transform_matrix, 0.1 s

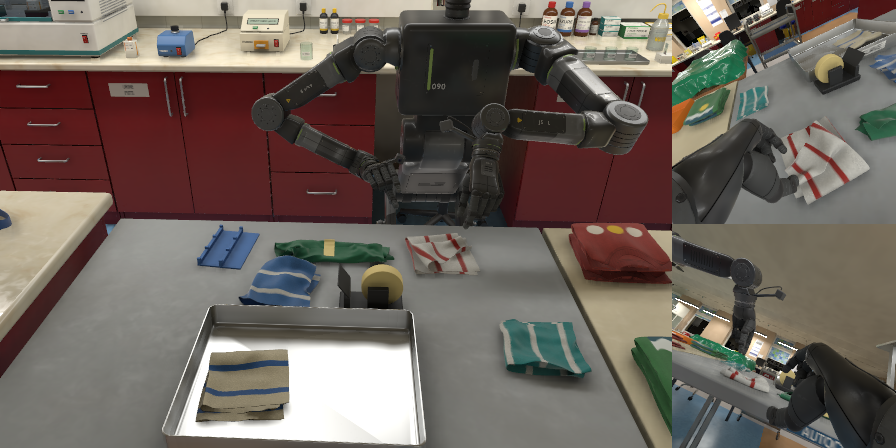R 278 -154 845, 83 34 -45, 47 0 88, 37, tips 15 11 124, 15 82 126, 6 44 74, -10 40 66, -21 39 59. L 451 -15 884, 2 -26 -97, -100 -8 0, 22, tips 15 -21 124, 15 -73 125, 6 -43 74, -10 -40 66, -21 -39 59. Base. Camera 1567 -267 1520, -86 -3 -51, -3 100 0
right matrix: -0.302 0.473 0.828 0.278 0.940 0.002 0.342 -0.154 0.160 0.881 -0.445 0.845; gripper: 0.037; thumb: 0.015 0.011 0.124; index: 0.015 0.082 0.126; middle: 0.006 0.044 0.074; ring: -0.010 0.040 0.066; little: -0.021 0.039 0.059
left matrix: 0.080 -0.997 0.023 0.451 -0.963 -0.083 -0.258 -0.015 0.259 -0.001 -0.966 0.884; gripper: 0.022; thumb: 0.015 -0.021 0.124; index: 0.015 -0.073 0.125; middle: 0.006 -0.043 0.074; ring: -0.010 -0.040 0.066; little: -0.021 -0.039 0.059
base: 0.000 0.000 0.000

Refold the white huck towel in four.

right matrix: -0.302 0.473 0.828 0.278 0.940 0.001 0.342 -0.155 0.161 0.881 -0.445 0.845; thumb: 0.015 0.012 0.124; middle: 0.006 0.043 0.074; ring: -0.010 0.040 0.065; little: -0.021 0.038 0.058
left matrix: 0.176 -0.983 0.049 0.459 -0.950 -0.183 -0.253 -0.009 0.257 -0.002 -0.966 0.876; gripper: 0.015; thumb: 0.015 -0.025 0.124; index: 0.015 -0.069 0.125; middle: 0.006 -0.044 0.073; ring: -0.010 -0.040 0.065
